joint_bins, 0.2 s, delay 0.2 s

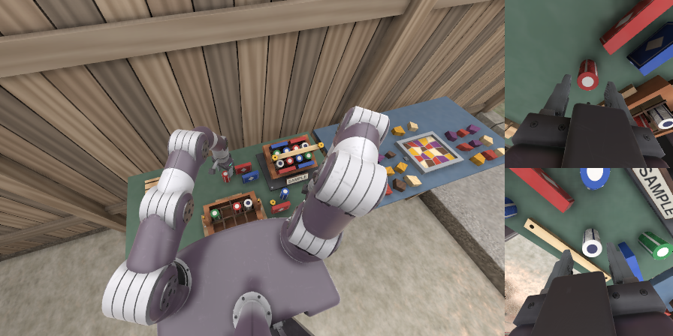R joints 46 17 68 95 -47 -1 -52, 230 -362 104, 1 1 -100, 80 -61 0, 57. L joints -27 79 -7 74 0 35 -25, 506 -37 91, -1 1 -100, -79 -61 0, 57. Torso joints 887. Base. Camera 8 -24 908, 50 -16 -85, -31 -95 0

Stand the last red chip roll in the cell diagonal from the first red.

128 129 128 127 128 128 128 156 128 128 128 128 128 128 128 154 128 128 128 128
